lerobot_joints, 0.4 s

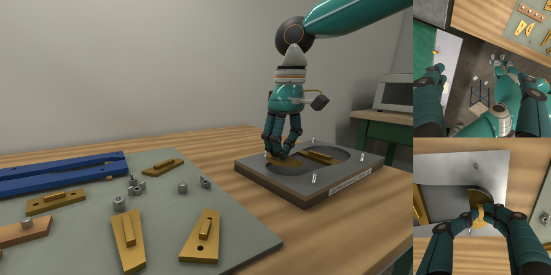R joints 53 108 -60 111 101 -67 -58, 348 -491 915, 1 -1 -100, 23 97 0, 6, tips 0 -14 144, 12 9 146, -12 9 146. L joints 169 87 -118 93 -48 115 -52, 327 330 1317, 0 0 -100, 0 -100 0, 126, tips 0 75 145, 12 -74 147, -12 -74 147. Torso joints 472. Base. Head -46 16. Camera 173 -67 1070, 67 -69 -28, -72 -70 0
{"right_j1.pos": 52.8, "right_j2.pos": 108.3, "right_j3.pos": -60.0, "right_j4.pos": 110.8, "right_j5.pos": 100.5, "right_j6.pos": -66.8, "right_j7.pos": -58.1, "right_grip.pos": 5, "right_thumb_x.pos": 0.0, "right_thumb_y.pos": -14.0, "right_thumb_z.pos": 143.9, "right_index_x.pos": 11.5, "right_index_y.pos": 9.1, "right_index_z.pos": 145.8, "right_middle_x.pos": -11.5, "right_middle_y.pos": 9.0, "right_middle_z.pos": 145.8, "left_j1.pos": 168.8, "left_j2.pos": 86.8, "left_j3.pos": -118.2, "left_j4.pos": 93.4, "left_j5.pos": -47.8, "left_j6.pos": 115.3, "left_j7.pos": -52.3, "left_grip.pos": 100, "left_thumb_x.pos": 0.0, "left_thumb_y.pos": 75.1, "left_thumb_z.pos": 145.5, "left_index_x.pos": 11.5, "left_index_y.pos": -74.1, "left_index_z.pos": 146.5, "left_middle_x.pos": -11.5, "left_middle_y.pos": -74.1, "left_middle_z.pos": 146.5, "t1.pos": 471.8, "forward.pos": 0.0, "left.pos": 0.0, "turn_left.pos": 0.0, "pan.pos": -45.8, "tilt.pos": 16.1}

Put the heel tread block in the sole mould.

{"right_j1.pos": 51.0, "right_j2.pos": 107.4, "right_j3.pos": -61.1, "right_j4.pos": 110.2, "right_j5.pos": 100.7, "right_j6.pos": -63.8, "right_j7.pos": -58.6, "right_grip.pos": 0, "right_thumb_x.pos": 0.0, "right_thumb_y.pos": 7.6, "right_thumb_z.pos": 132.6, "right_index_x.pos": 11.5, "right_index_y.pos": -9.2, "right_index_z.pos": 136.6, "right_middle_x.pos": -11.5, "right_middle_y.pos": -9.3, "right_middle_z.pos": 136.5, "left_j1.pos": 168.8, "left_j2.pos": 86.9, "left_j3.pos": -118.2, "left_j4.pos": 93.4, "left_j5.pos": -47.9, "left_j6.pos": 115.3, "left_j7.pos": -52.3, "left_grip.pos": 100, "left_thumb_x.pos": 0.0, "left_thumb_y.pos": 75.1, "left_thumb_z.pos": 145.4, "left_index_x.pos": 11.5, "left_index_y.pos": -74.1, "left_index_z.pos": 146.5, "left_middle_x.pos": -11.5, "left_middle_y.pos": -74.1, "left_middle_z.pos": 146.5, "t1.pos": 471.9, "forward.pos": 0.1, "left.pos": 0.0, "turn_left.pos": 0.0, "pan.pos": -45.8, "tilt.pos": 16.0}
